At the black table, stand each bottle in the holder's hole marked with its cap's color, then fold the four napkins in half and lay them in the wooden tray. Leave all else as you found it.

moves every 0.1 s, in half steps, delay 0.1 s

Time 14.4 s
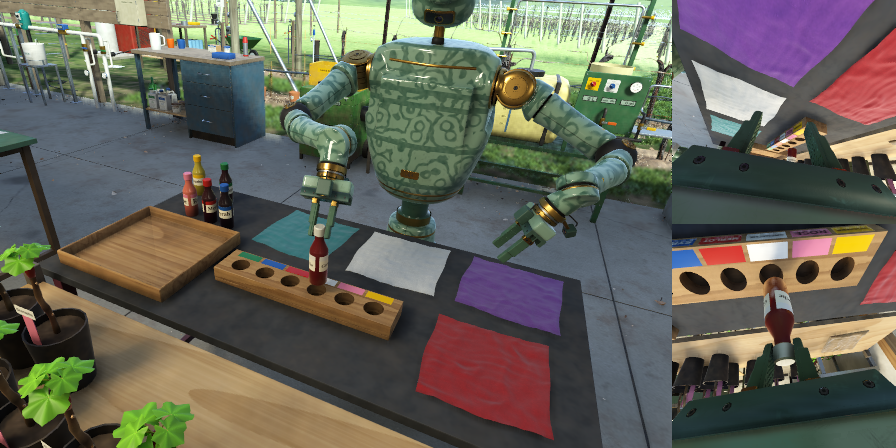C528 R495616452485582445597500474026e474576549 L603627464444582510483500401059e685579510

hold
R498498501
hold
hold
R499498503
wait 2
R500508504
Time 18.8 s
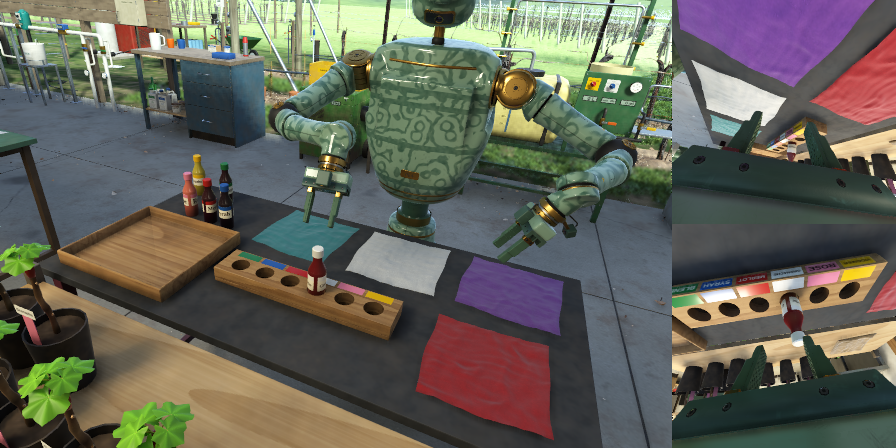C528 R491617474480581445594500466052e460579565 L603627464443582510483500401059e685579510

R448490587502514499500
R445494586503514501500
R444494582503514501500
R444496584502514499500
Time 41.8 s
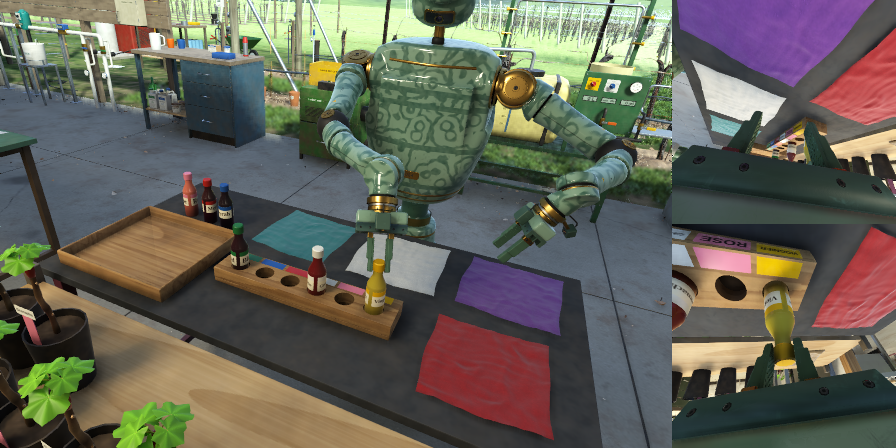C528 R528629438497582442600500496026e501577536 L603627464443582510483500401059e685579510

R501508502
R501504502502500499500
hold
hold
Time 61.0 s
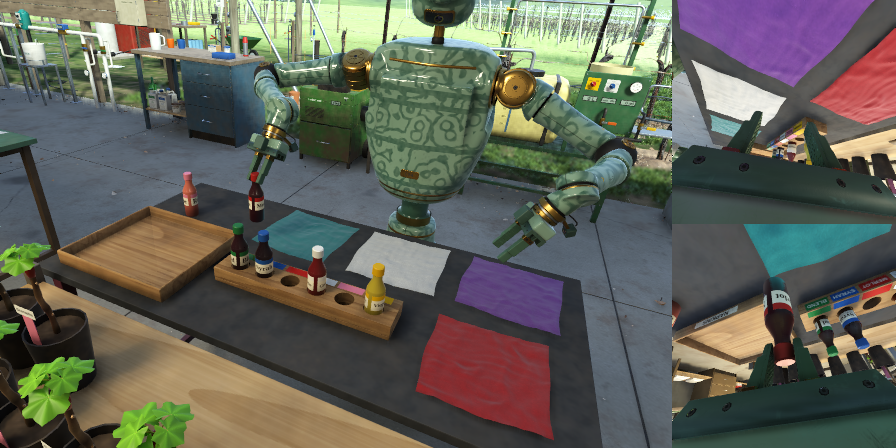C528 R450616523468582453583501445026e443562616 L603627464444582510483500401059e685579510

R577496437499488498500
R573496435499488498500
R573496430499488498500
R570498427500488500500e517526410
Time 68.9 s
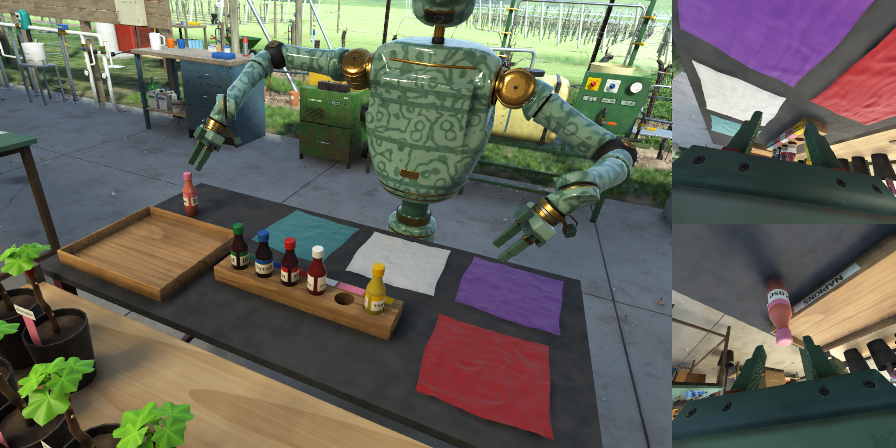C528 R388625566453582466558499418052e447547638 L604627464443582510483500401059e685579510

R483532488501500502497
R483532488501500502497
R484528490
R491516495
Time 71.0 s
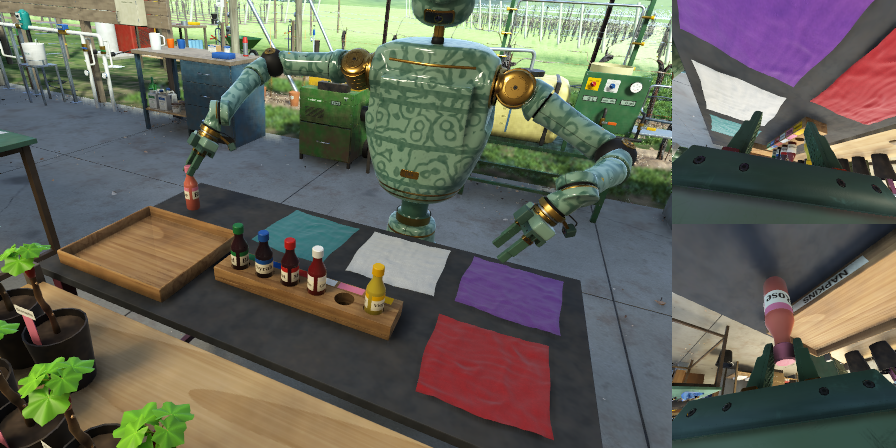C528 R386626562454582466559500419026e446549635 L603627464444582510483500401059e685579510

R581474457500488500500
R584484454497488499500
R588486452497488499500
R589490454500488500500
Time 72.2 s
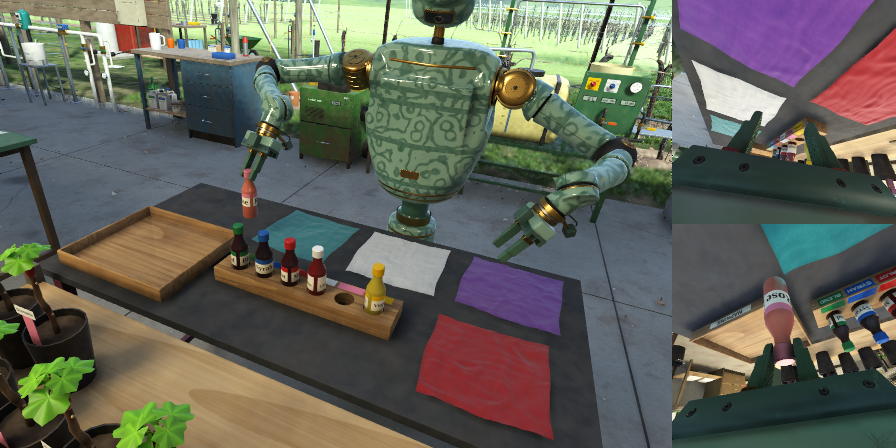C528 R441616530465582455579500439026e443558623 L603627464444582510483500401059e685579510

R582496444500486500500
R581498442500486500500
R581498442497486499500
R582498444497488499500
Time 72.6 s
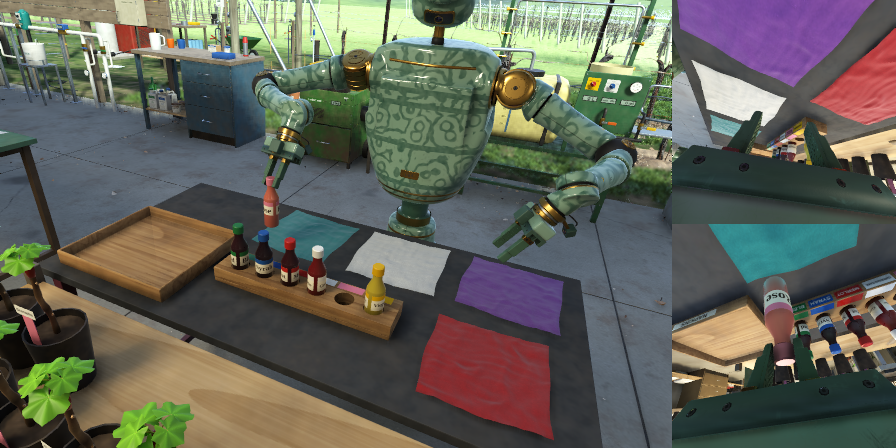C528 R460616517470582452585501447026e443567608 L603627464444582510483500401059e685579510

R583498445500488500500
R584498443500488500500
R581498442499488498500
R578498441499486498500e532516418
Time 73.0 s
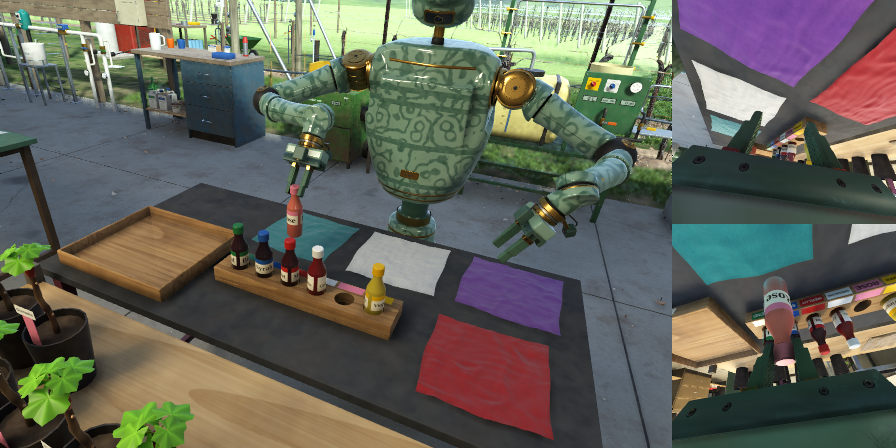C528 R478616504474582449590500456026e447575589 L603627464444582510483500401059e685579510

R578496441500486500500e537510419
R577498439500486500500e544512420
R574498436497488499500e547510427
R570498432497488499500
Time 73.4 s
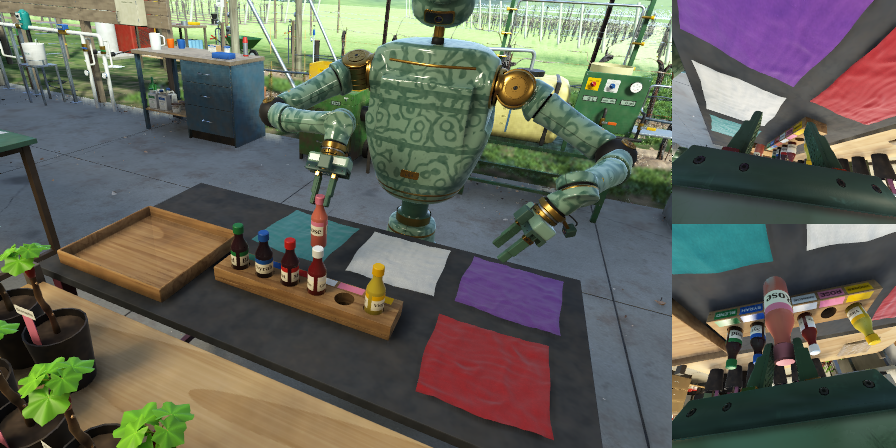C528 R495616490480582447594500465026e456579571 L603627464444582510483500401059e685579510

R566496429500488500500
R561498423500488500500
R552498418497490499500
R532498414497490499500
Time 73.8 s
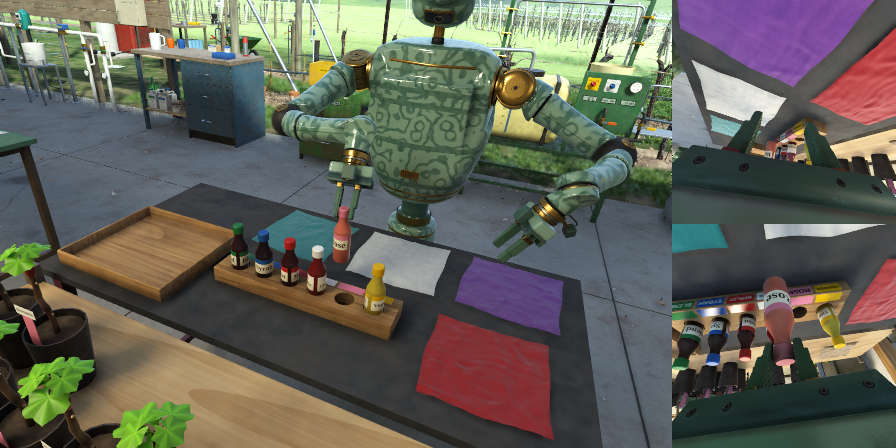C528 R510616474485582445596500473026e468580555 L603627464444582510483500401059e685579510

R515498411500490500500
R496500416500492500500
R484502424
R479502441497498499500
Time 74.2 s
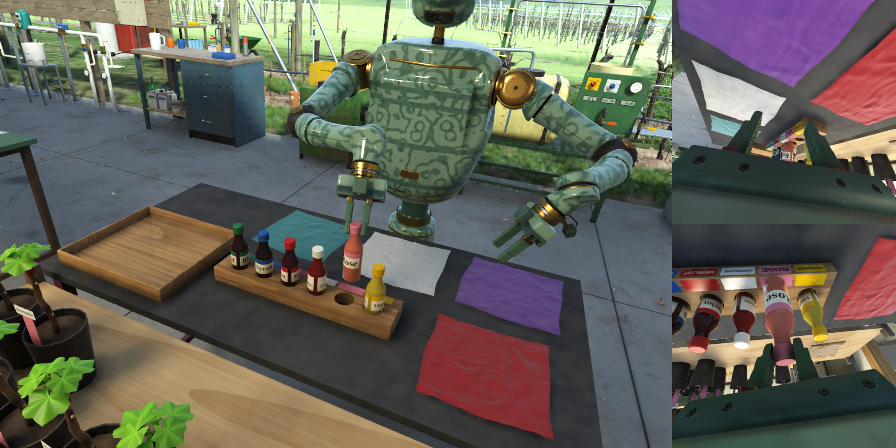C528 R514617453489582445598500480026e482577543 L603627464444582510483500401059e685579510

R481500460
R489500481
R494498496
hold
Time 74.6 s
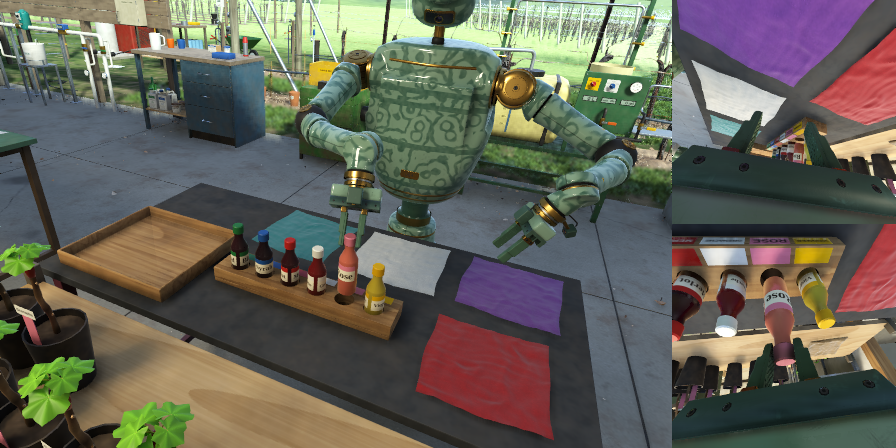C528 R512617445489582444598500481026e485576541 L603627464444582510483500401059e685579510

hold
hold
hold
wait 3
R498508501
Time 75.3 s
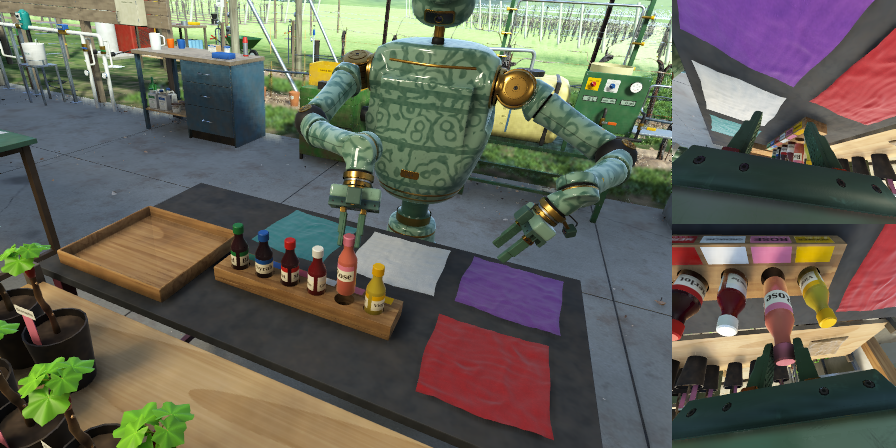C528 R511617445489582444598500481026e485576541 L603627464444582510483500401059e685579510

R496516500
R498520501
R500520500
R500518500
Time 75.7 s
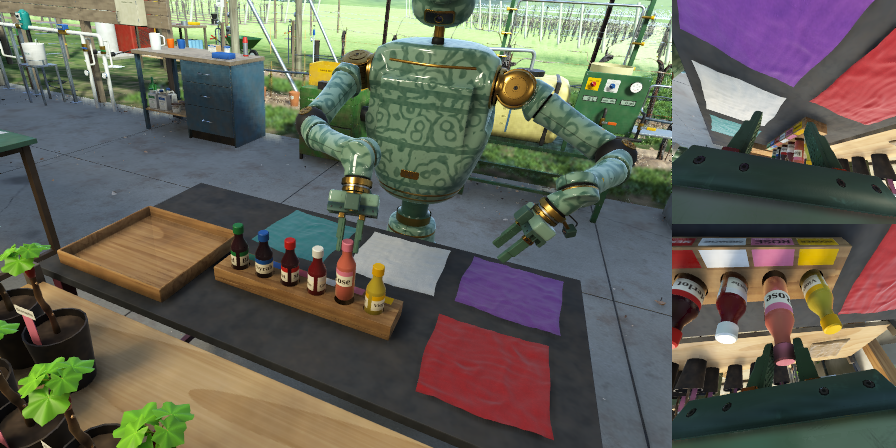C528 R511621445489582444598500481026e485577541 L603627464444582510483500401059e685579510

R501518502
R499522503
R499524503
R501522502501500502500
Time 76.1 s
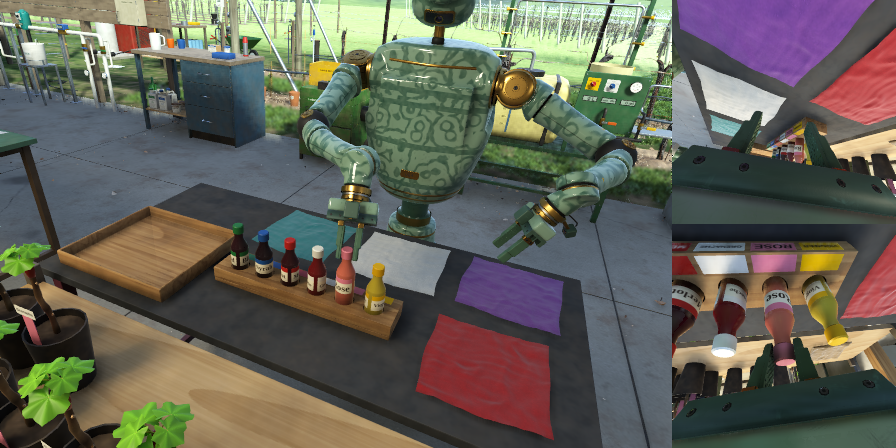C528 R511627445489582444598500481026e487580542 L603627464444582510483500401059e685579510

R501518502
R501514502
R501510502
hold
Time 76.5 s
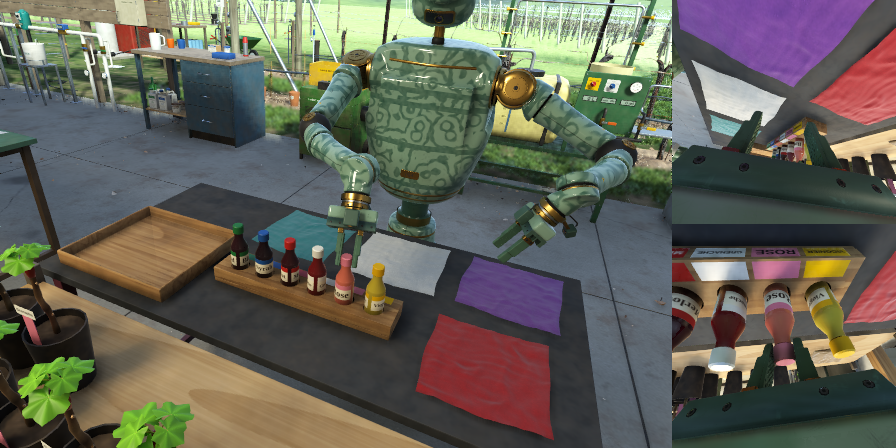C528 R511631445489582444598500481026e488581542 L603627464444582510483500401059e685579510

hold
hold
R500500500500500500526
hold
R500498500
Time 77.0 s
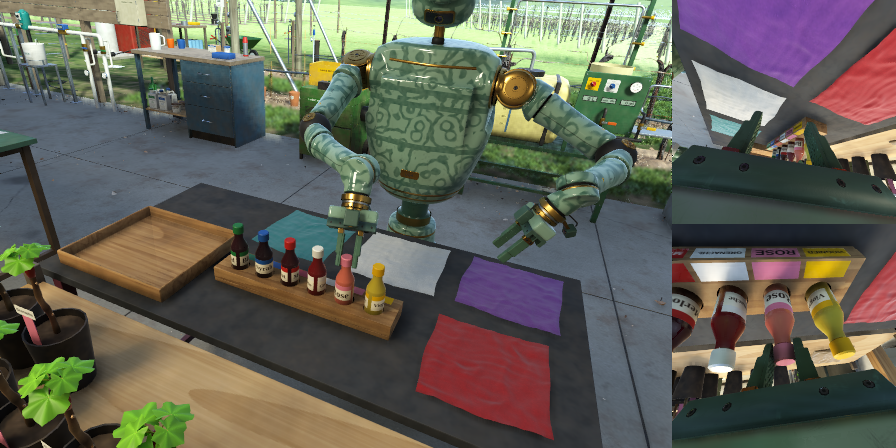C528 R511631445489582444598501481038e488581542 L603627464444582510483500401059e685579510

hold
hold
hold
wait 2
R502478513e482490504 L494500510499502498500
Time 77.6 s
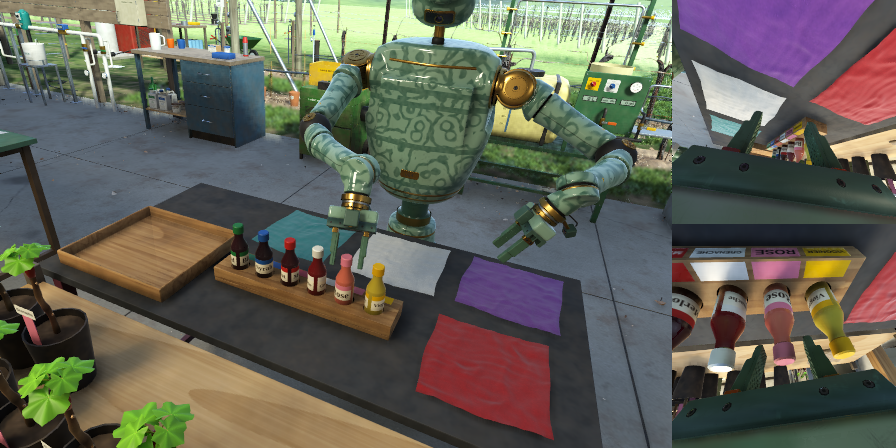C528 R511630445489582444598501481052e488581542 L603627464443582510483500401059e685579510

R505458524500498500500e469486508 L486500518497502495500
R506452541503494501500e461488516 L479500525498504492500
R508458554505490502500e457490522 L472502531498504490500
R508474560508482503500 L471504532498504490500
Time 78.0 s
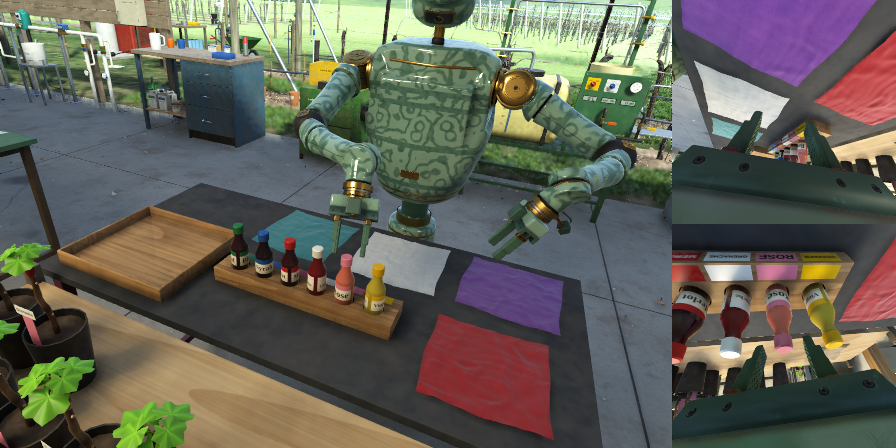C528 R512624450490582444599501483052e482579544 L601628467447584510481500402059e684580510

R508492563513474505503 L472506533497506488500
R504502565514470507500 L472506533497506488500
R501504564514470507500 L473508533497506488500
R502504565515470508500 L473510533497506488500
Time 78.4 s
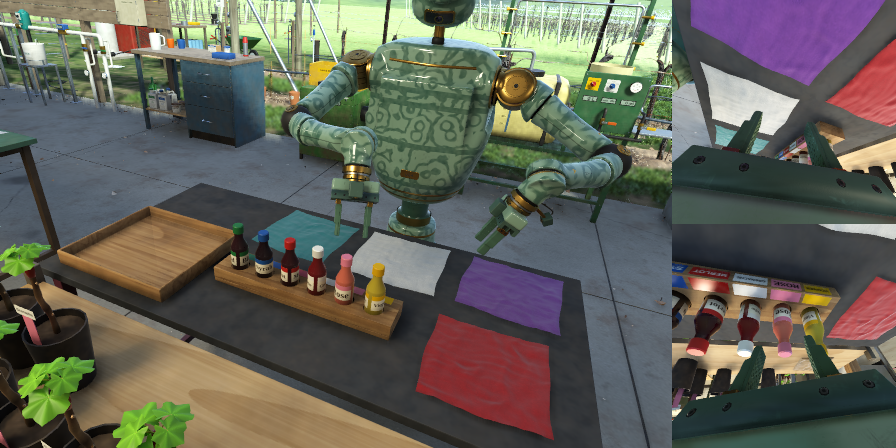C528 R513620463496586449600505501055e473578550 L594629474455589509478499403059e681583507

R502504565515470508503 L475510532497506488500
R504506565516470506500 L475512532496506486500
R506506564516470506500 L475514532496506486500
R509506562514470507500 L476516529496508486500
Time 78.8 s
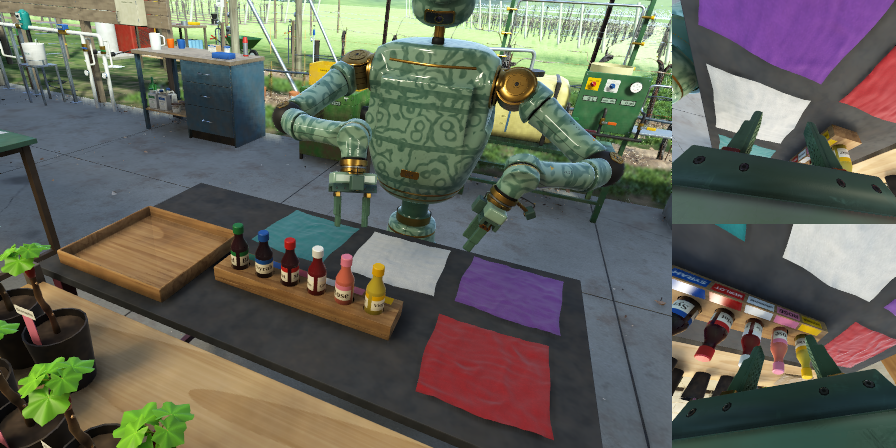C528 R514622479502591459596510527058e465577556 L588632482465593508473498404059e673588504

R515506559514468507500 L480516527498506486500
R518508556515468508500 L482518526498506486500
R521510554515470508500 L483518526496506486500
R526518554514472507500 L485518525496506486500
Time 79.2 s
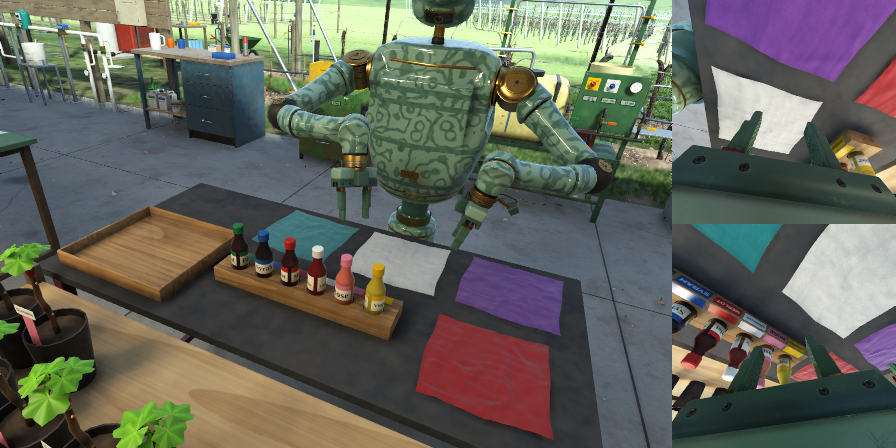C528 R517623490505595469588511547058e463576558 L584636487475596508468499405059e668591501

R528526555514470507500 L485520525496506486500
R527532553514470507500 L486522522496506486500
R527538552514470507500 L488524521497506488500
R526544550514470507500 L489528519497506488500
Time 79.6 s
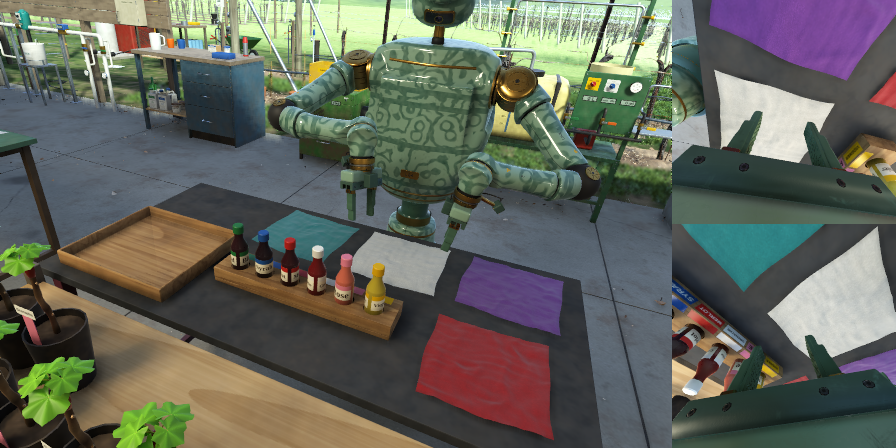C528 R523629502505598480574510566058e464577558 L581640492485599505464500407059e660594499

R527548547514470507500 L491534518495506489500
R522552543514472507500 L492538517496504491500
R519558540514472507500 L493540514496504491500
R515562531512476506500 L496536511497504493500
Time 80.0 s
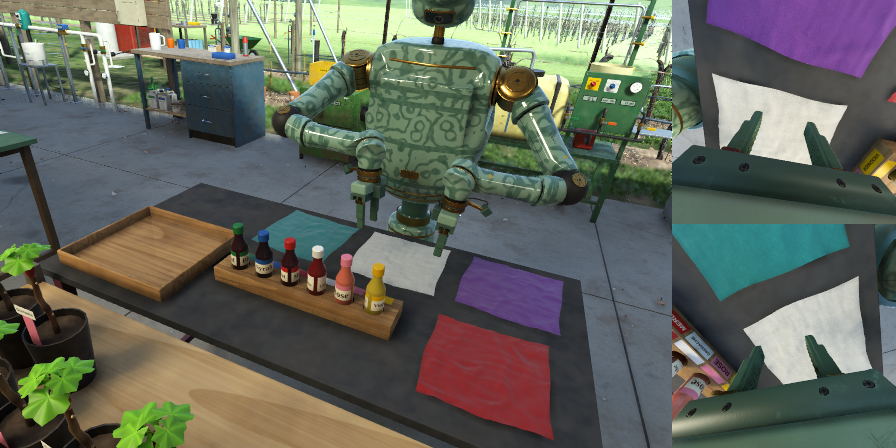C528 R528640512503600492557505582058e467582558 L578648495494600503460500408059e654599500

R510566522509482505500 L498532510497502493500
R508556516505486502500 L497526508497502495500e488518512
R504540509503492501500 L498518505498502496500
R503522505501496502500
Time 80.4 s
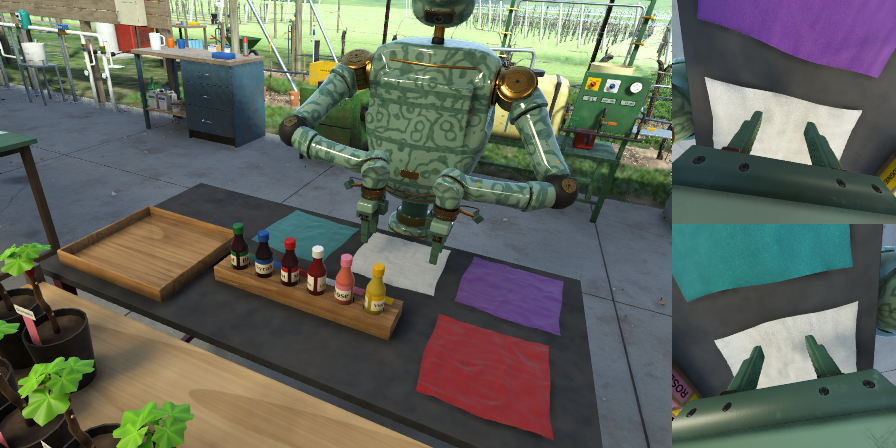C528 R530654517501600499543500590058e472589559 L577655497499600501458500409059e650603502

hold
hold
L500500500
R498500501 L502502499
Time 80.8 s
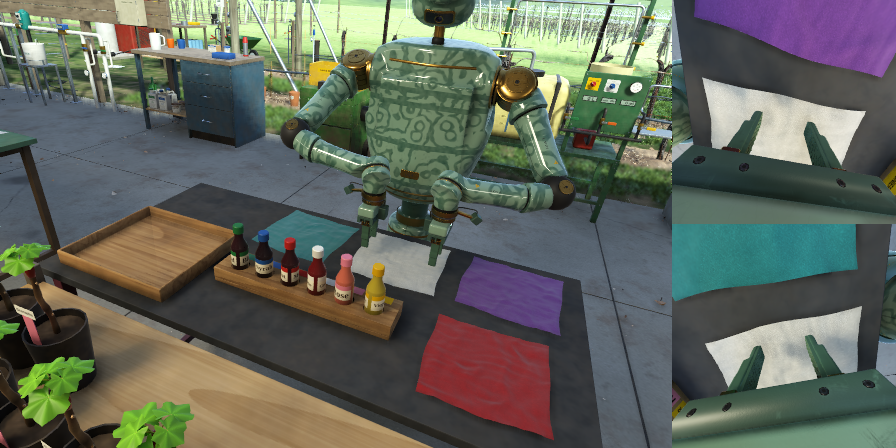C528 R531656518500600500542500591058e473590559 L577656498500600500458500409059e650603503

R496514497 L503516496
R494528496 L506528493
R496530497 L504530494
R499526498 L501526497
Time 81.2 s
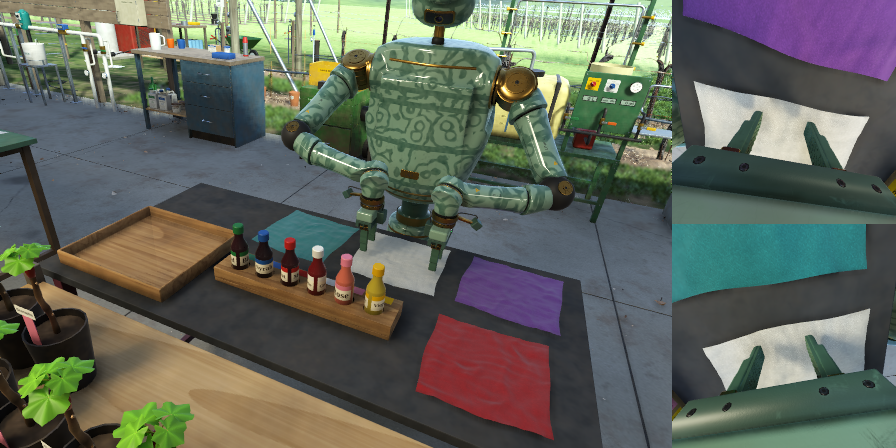C528 R530661517500600500542500591058e474592560 L578662496500600500458500409059e650605504

R500518500 L498518501
R498512501 L499512503
R501506502 L501506502
R501502502
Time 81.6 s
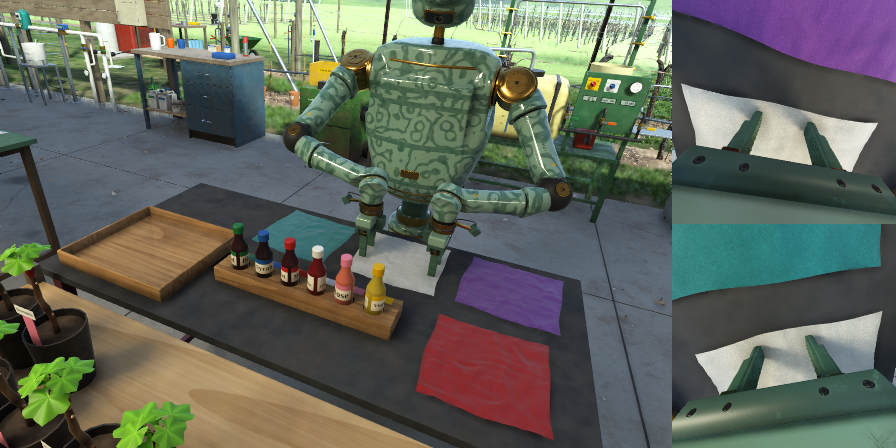C528 R530664517500600500542500591058e474594561 L578665496500600500458500409059e650606505

hold
hold
R500500500 L500502500
R500502500 L500506500
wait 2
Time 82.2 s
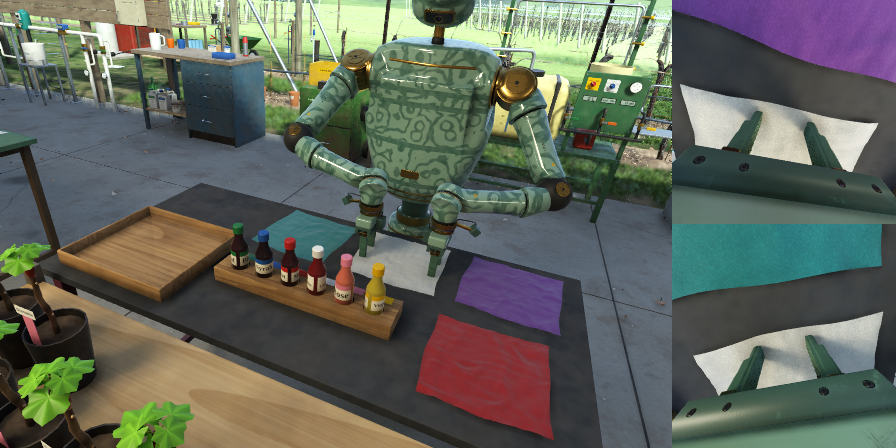C528 R530665517500600500542500591058e475594561 L578665496500600500458500409059e650606505

hold
hold
R500502500 L500504500
L500502500
R500502500
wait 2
R500502500500500500492 L500502500500500500492
hold
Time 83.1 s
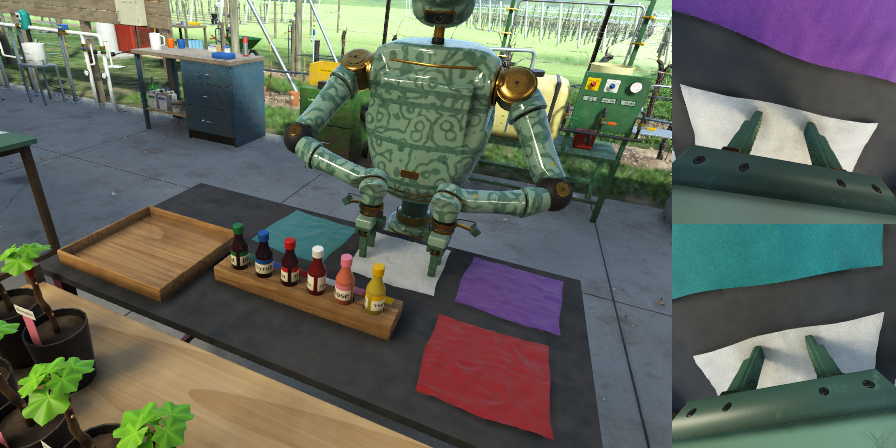C528 R530665517500600500542500591057e475594561 L578665496500600500458500409059e650606505

hold
hold
R500502500502500499493 L501502502500500500492
hold
hold
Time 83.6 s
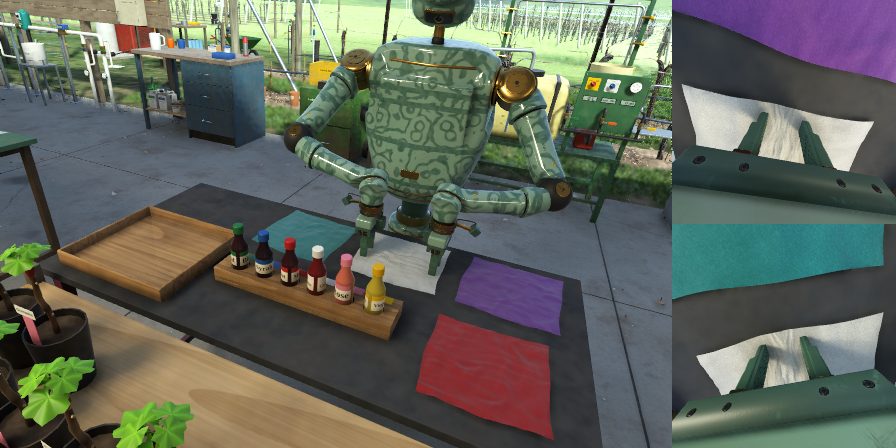C528 R530665517500600500542500591044e475594561 L578665496500600500458500409044e650606505

hold
R501502502500500500493 L500502500500500500493
hold
hold
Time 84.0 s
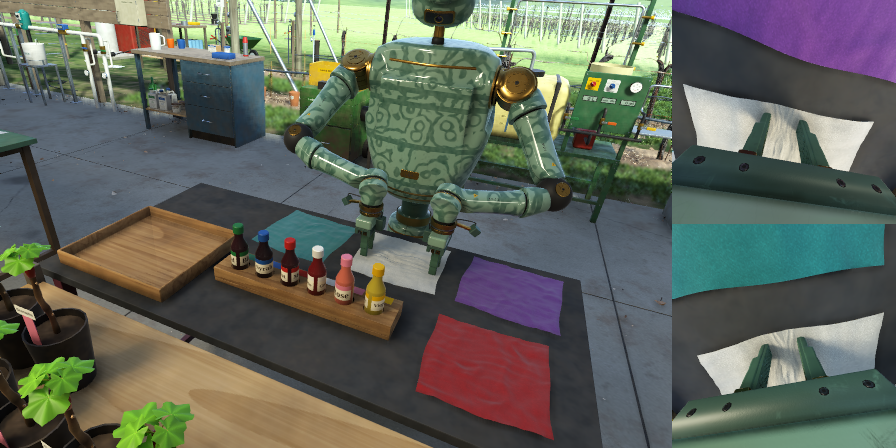C528 R530665517500600500542500591037e475594561 L578665496500600500458500409037e650606505

hold
R501502502500500500493 L501502502500500500492
hold
hold
L500502500502500499503
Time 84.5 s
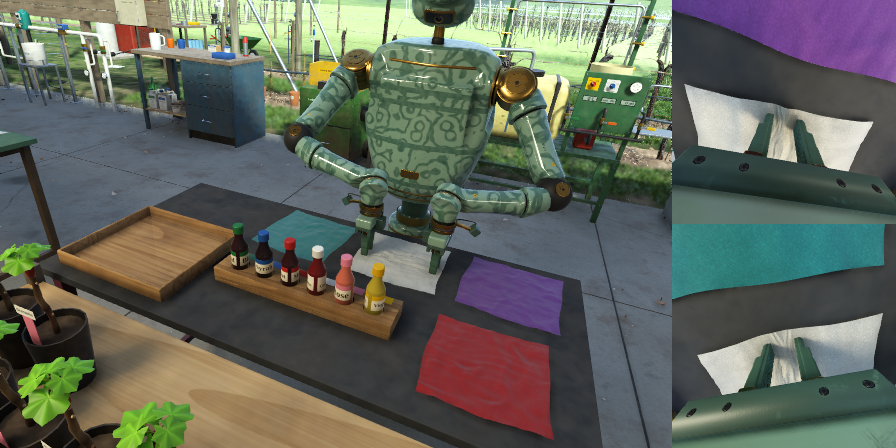C528 R530665517499600499542501591030e475594561 L578665496500600499458500409029e650606505

R501502502502500499492 L500502500502500499493
L500502500500500500492
R500502500500500500503 L501502502
hold
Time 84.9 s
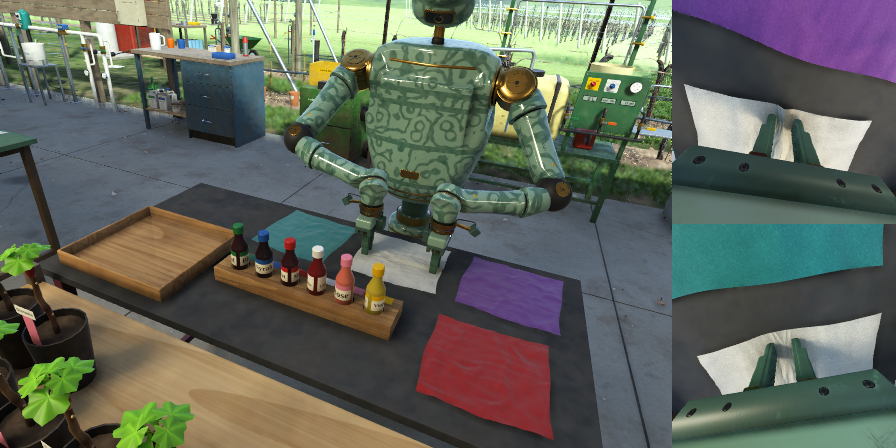C528 R530665517500600500542500591022e475594561 L578665496500600500458500409023e650606505

hold
R500502500500500500492 L501502502500500500492
hold
hold
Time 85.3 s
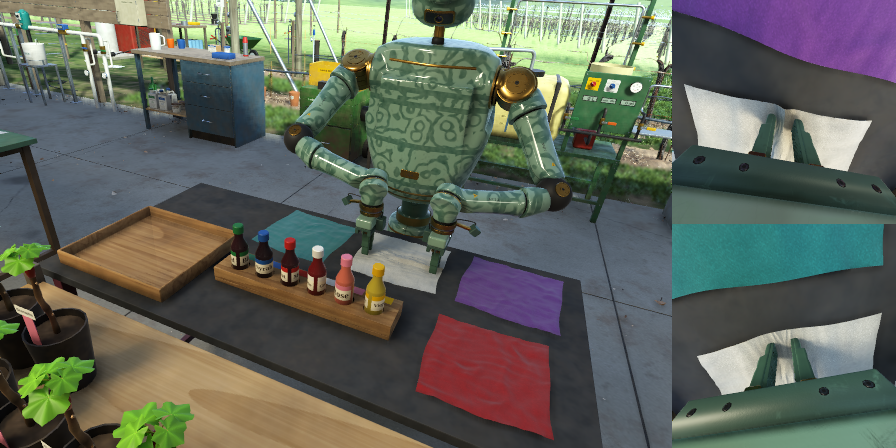C528 R530665517499600500542500591018e475594561 L578665496500600500458500409023e650606505

hold
R501502502499500498493 L500502500501500502493
hold
R499502503502500499496 L500502500500500500497
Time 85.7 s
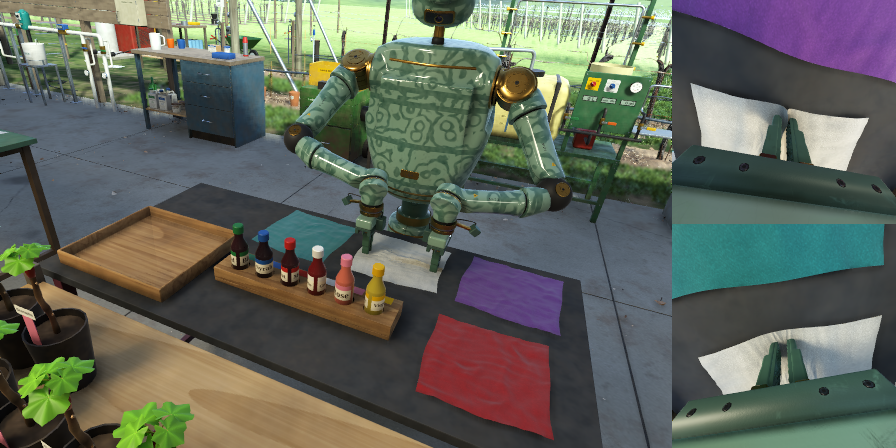C528 R530665517500600499542501591011e475594561 L578665496500600500458500409008e650606505

hold
R500502500500500500497 L500502500500500500497
hold
hold
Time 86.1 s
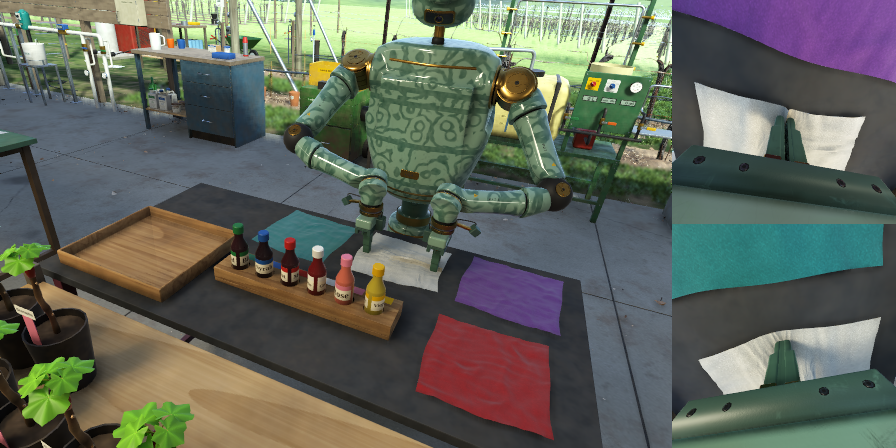C528 R530665517500600500542500591000e475594561 L578665496500600500458500409002e650606505

hold
R500490500
R500482500500500500540
R504484498500500500540
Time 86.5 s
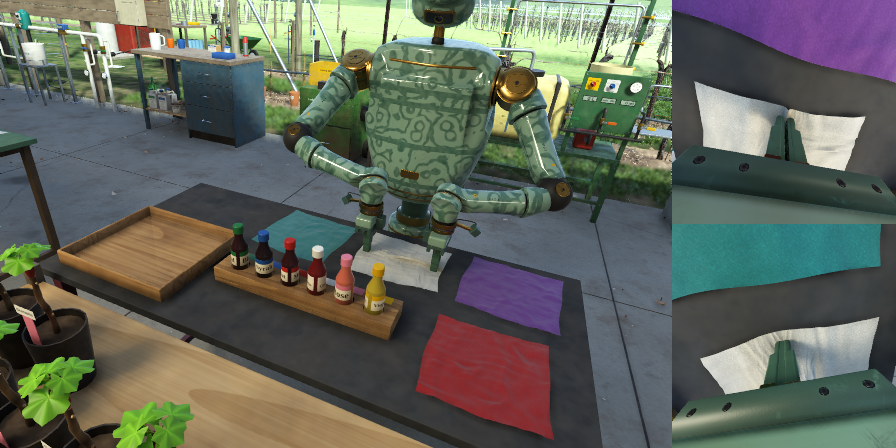C528 R530663517500600500542500591013e474593561 L578665496500600500458500409002e650606505

R505492497500500500540
R505496497500500500540
R502498499500500500532
hold
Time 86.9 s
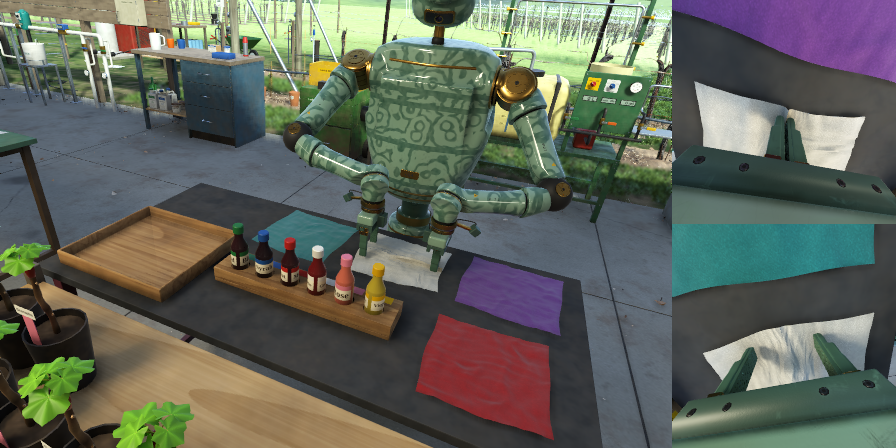C528 R531662517500600500542500591085e474593560 L578665496500600500458500409002e650606505

hold
R500508500
R500514500
R501514502
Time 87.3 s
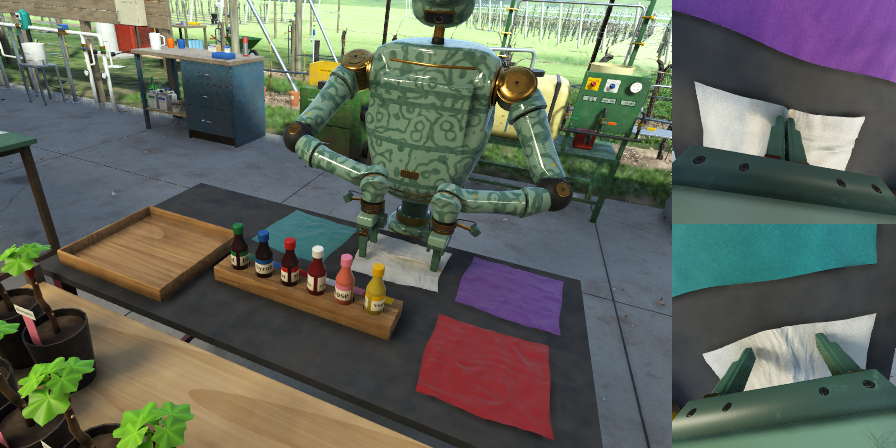C528 R531663517500600500542500591085e475593560 L578665496500600500458500409002e650606505

R501510502
R500506500
hold
hold
R500500500500500500493
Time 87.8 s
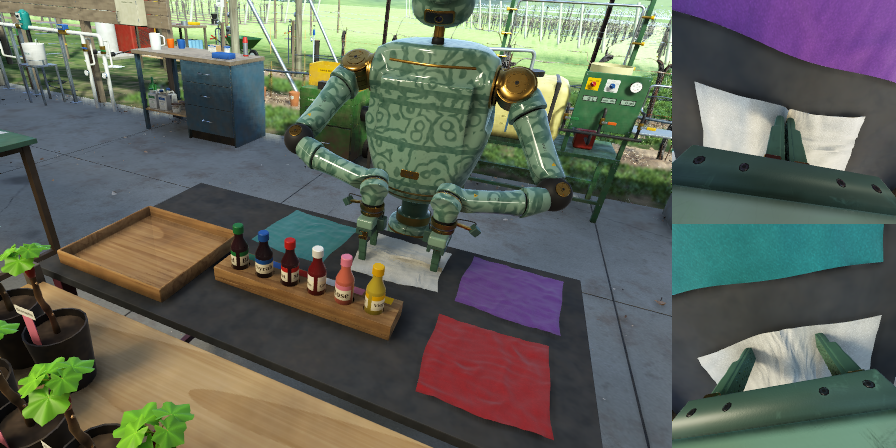C528 R531665517500600500542500591085e475594560 L578665496500600500458500409002e650606505

hold
hold
hold
R500500500500500500496
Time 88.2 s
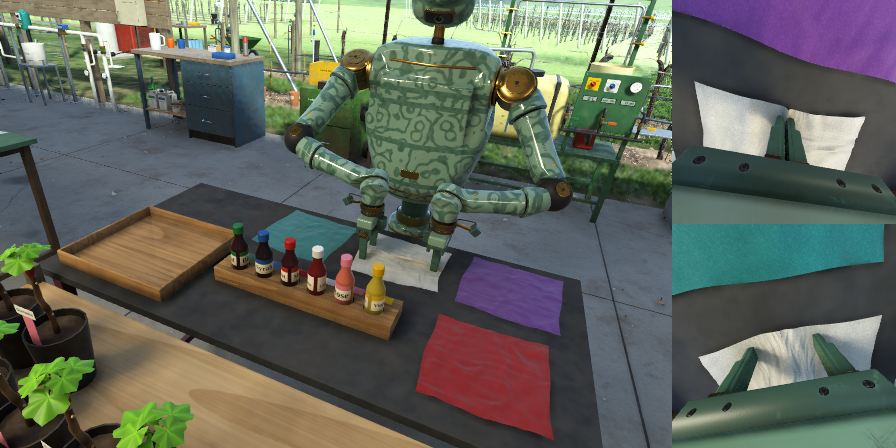C528 R531665517500600499542501591078e475594560 L578665496500600500458500409002e650606505

hold
hold
hold
R500500500502500499494
hold
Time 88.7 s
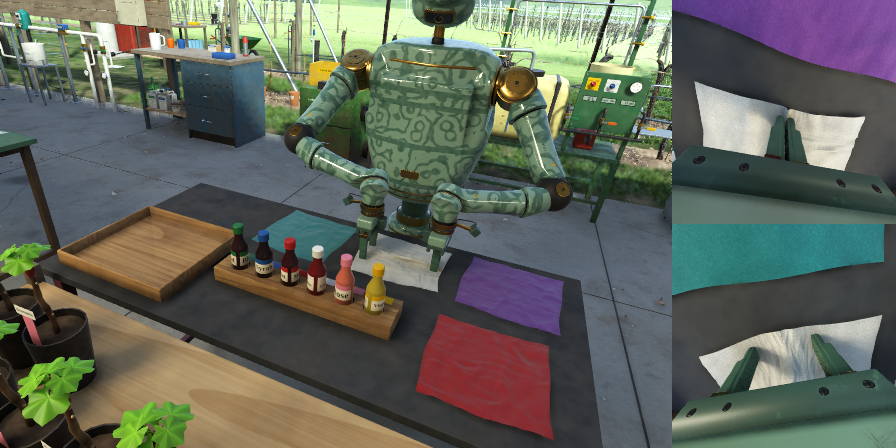C528 R531665517500600500542500591068e475594560 L578665496500600500458500409002e650606505

R501502502500500500500
hold
R501500502500500500496
hold
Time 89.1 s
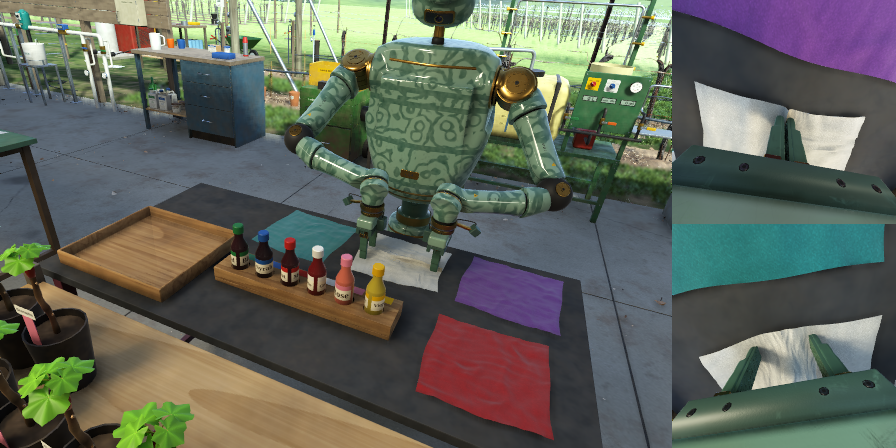C528 R531665517500600500542500591064e475594560 L578665496500600500458500409002e650606505

hold
hold
R500500500500500500494
hold
hold
